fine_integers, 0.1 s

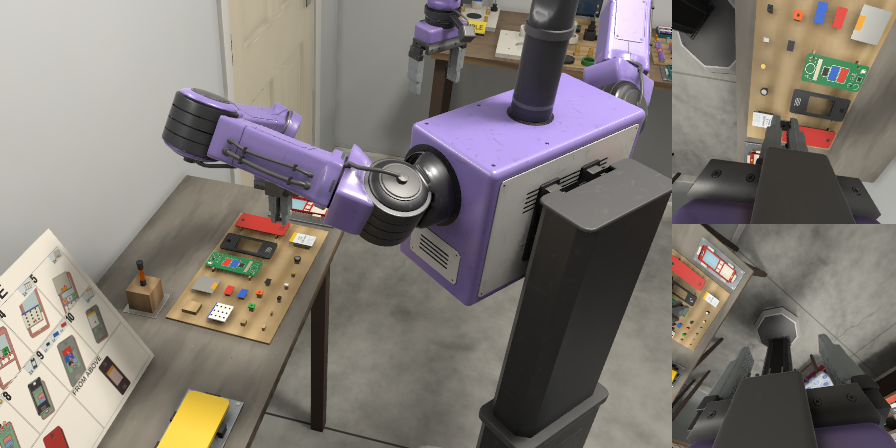R 401 -139 357, 0 0 -100, 0 -100 0, 94. L 469 189 107, -1 1 -100, 78 62 0, 12. Base. Camera -523 771 962, 64 -47 -61, -57 -82 3
40089,-13856,35680,31411,-7,-2,9400,46877,18929,10709,-13606,-28181,-146,1216,0,0,0

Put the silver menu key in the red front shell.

40048,-13849,35698,31419,-7,-5,9400,51064,13388,9195,-13525,-28369,31,939,-6,-1,1
